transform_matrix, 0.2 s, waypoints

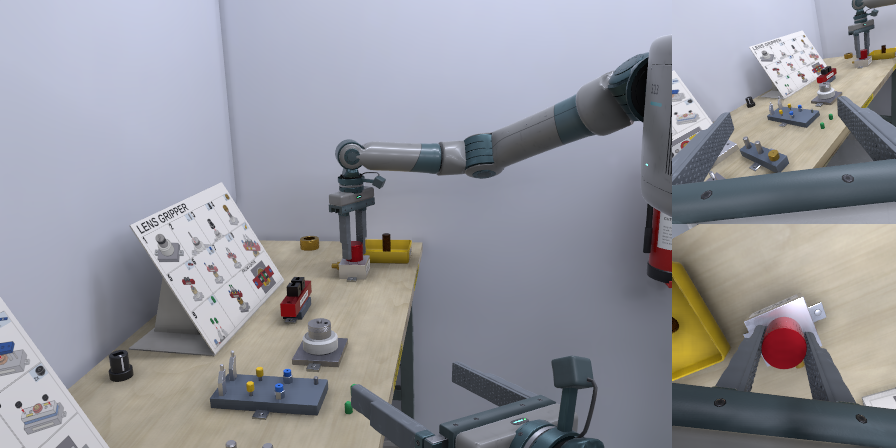R 675 -503 62, 0 0 -100, 64 77 0, 46. L 578 428 200, 56 -83 -7, -83 -55 -11, 128. Base. Camera 615 1040 551, 7 -96 -26, -100 -6 -5
right matrix: -0.769 0.639 0.000 0.675 0.639 0.769 0.001 -0.503 0.000 0.001 -1.000 0.062; gripper: 0.046
left matrix: -0.051 -0.829 0.556 0.578 -0.118 -0.548 -0.828 0.428 0.992 -0.108 -0.070 0.200; gripper: 0.128
base: 0.000 0.000 0.000

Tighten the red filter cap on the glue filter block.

right matrix: -0.229 0.973 0.000 0.675 0.973 0.229 0.000 -0.503 0.000 0.000 -1.000 0.062; gripper: 0.036
left matrix: -0.052 -0.829 0.556 0.578 -0.118 -0.548 -0.828 0.428 0.992 -0.109 -0.069 0.200
